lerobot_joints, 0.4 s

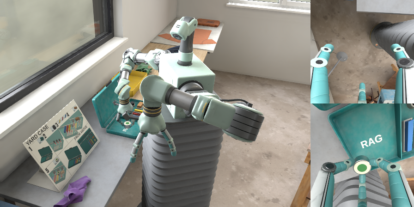R joints 53 70 -95 136 -150 89 38, 238 -307 88, -10 0 -99, -99 -12 10, 40, tips 0 -28 146, 24 14 146, -24 15 146. L joints 2 111 23 134 -95 112 -78, 269 363 447, 0 0 -100, 0 -100 0, 142, tips 0 82 147, 71 -41 147, -71 -41 147. Torso joints 492. Base. Camera 470 1083 1079, -24 -82 -52, -97 26 4
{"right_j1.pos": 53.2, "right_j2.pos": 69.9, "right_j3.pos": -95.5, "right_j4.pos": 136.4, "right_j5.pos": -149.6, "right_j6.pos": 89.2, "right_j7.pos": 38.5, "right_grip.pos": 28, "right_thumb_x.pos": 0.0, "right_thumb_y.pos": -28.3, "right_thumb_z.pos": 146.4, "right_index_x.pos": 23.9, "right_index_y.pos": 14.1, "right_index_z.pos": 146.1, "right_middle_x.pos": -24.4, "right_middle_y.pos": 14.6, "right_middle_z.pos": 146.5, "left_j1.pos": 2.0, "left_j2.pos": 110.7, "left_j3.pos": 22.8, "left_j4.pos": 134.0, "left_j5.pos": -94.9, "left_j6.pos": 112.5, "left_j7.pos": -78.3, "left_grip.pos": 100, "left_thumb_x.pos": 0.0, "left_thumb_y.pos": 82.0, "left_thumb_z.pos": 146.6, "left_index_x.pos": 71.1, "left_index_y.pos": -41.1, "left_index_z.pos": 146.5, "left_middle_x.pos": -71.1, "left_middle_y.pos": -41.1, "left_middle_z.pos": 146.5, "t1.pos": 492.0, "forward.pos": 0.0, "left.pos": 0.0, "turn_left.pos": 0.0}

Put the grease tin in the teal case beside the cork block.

{"right_j1.pos": 43.7, "right_j2.pos": 93.6, "right_j3.pos": -97.4, "right_j4.pos": 135.4, "right_j5.pos": -143.9, "right_j6.pos": 65.6, "right_j7.pos": 39.9, "right_grip.pos": 18, "right_thumb_x.pos": 0.0, "right_thumb_y.pos": -18.3, "right_thumb_z.pos": 142.8, "right_index_x.pos": 12.6, "right_index_y.pos": 8.1, "right_index_z.pos": 141.4, "right_middle_x.pos": -12.1, "right_middle_y.pos": 7.0, "right_middle_z.pos": 141.7, "left_j1.pos": 1.8, "left_j2.pos": 110.8, "left_j3.pos": 22.9, "left_j4.pos": 133.9, "left_j5.pos": -94.9, "left_j6.pos": 112.3, "left_j7.pos": -78.3, "left_grip.pos": 100, "left_thumb_x.pos": 0.0, "left_thumb_y.pos": 82.0, "left_thumb_z.pos": 146.6, "left_index_x.pos": 71.1, "left_index_y.pos": -41.1, "left_index_z.pos": 146.5, "left_middle_x.pos": -71.1, "left_middle_y.pos": -41.1, "left_middle_z.pos": 146.5, "t1.pos": 492.0, "forward.pos": 0.1, "left.pos": 0.0, "turn_left.pos": 0.0}
